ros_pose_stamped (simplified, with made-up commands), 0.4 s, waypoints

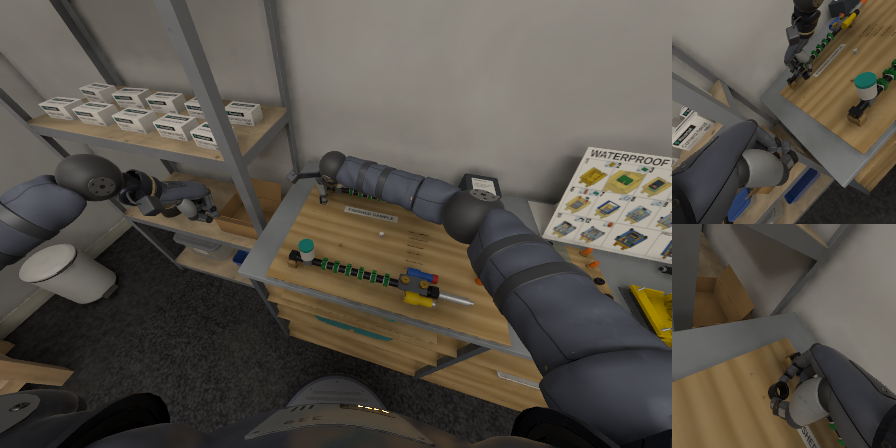R 675 61 110, 0 0 -100, 97 26 0, 10, tips 15 30 124, 16 65 125, 7 44 64, -9 41 58, -21 41 52. L 481 331 211, 0 0 -100, -87 50 0, 0, tips 35 -65 102, 21 -42 64, 5 -40 64, -10 -37 59, -22 -37 55. Base. Head 2 50. Camera 127 2 630, 64 2 -77, 3 -100 0
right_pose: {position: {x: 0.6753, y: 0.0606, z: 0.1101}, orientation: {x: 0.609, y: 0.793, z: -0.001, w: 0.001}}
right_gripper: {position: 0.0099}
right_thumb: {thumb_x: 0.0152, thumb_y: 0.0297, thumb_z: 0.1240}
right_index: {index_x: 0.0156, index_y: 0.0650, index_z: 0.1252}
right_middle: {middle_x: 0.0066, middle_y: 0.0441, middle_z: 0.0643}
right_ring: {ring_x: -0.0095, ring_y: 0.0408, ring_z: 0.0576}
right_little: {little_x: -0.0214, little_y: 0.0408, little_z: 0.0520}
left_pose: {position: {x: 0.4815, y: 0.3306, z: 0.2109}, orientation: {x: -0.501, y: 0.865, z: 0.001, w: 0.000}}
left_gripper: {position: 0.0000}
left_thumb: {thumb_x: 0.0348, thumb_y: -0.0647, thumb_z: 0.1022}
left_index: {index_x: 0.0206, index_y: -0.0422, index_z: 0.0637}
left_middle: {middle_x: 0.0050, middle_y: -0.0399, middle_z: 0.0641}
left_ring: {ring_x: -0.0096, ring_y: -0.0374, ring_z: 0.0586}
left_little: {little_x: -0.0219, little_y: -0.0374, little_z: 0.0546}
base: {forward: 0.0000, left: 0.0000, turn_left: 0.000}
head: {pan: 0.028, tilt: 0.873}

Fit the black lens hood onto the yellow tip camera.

right_pose: {position: {x: 0.6755, y: 0.0606, z: 0.1130}, orientation: {x: 0.608, y: 0.794, z: -0.002, w: 0.000}}
right_gripper: {position: 0.0000}
right_thumb: {thumb_x: 0.0161, thumb_y: 0.0408, thumb_z: 0.1212}
right_index: {index_x: 0.0171, index_y: 0.0537, index_z: 0.1222}
right_middle: {middle_x: 0.0066, middle_y: 0.0452, middle_z: 0.0627}
right_ring: {ring_x: -0.0105, ring_y: 0.0417, ring_z: 0.0568}
right_little: {little_x: -0.0214, little_y: 0.0417, little_z: 0.0512}
left_pose: {position: {x: 0.4817, y: 0.3306, z: 0.2108}, orientation: {x: -0.501, y: 0.865, z: 0.001, w: 0.001}}
left_thumb: {thumb_x: 0.0347, thumb_y: -0.0656, thumb_z: 0.1022}
left_index: {index_x: 0.0207, index_y: -0.0424, index_z: 0.0634}
left_middle: {middle_x: 0.0048, middle_y: -0.0401, middle_z: 0.0643}
left_ring: {ring_x: -0.0096, ring_y: -0.0374, ring_z: 0.0585}
left_little: {little_x: -0.0213, little_y: -0.0377, little_z: 0.0547}
base: {forward: 0.0000, left: 0.0000, turn_left: -0.002}
head: {pan: 0.030, tilt: 0.873}
